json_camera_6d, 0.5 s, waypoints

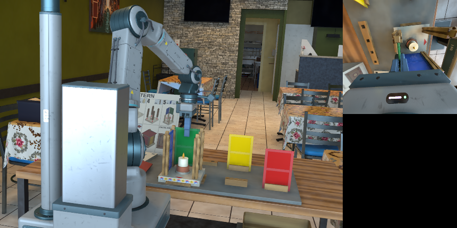R 60 73 1502, -4 98 18, -22 16 -96, 3. Base. Camera 504, 5 -98 -17
{"arm": {"position": [0.060, 0.073, 1.502], "rotation": [0.975, 0.081, -0.209, -0.220, 0.161, -0.962], "gripper": 0.003}, "base": [0.000, 0.000, 0.000]}

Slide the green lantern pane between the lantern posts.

{"arm": {"position": [0.060, 0.081, 1.503], "rotation": [0.975, 0.081, -0.209, -0.220, 0.163, -0.962], "gripper": 0.000}, "base": [0.000, 0.000, 0.000]}
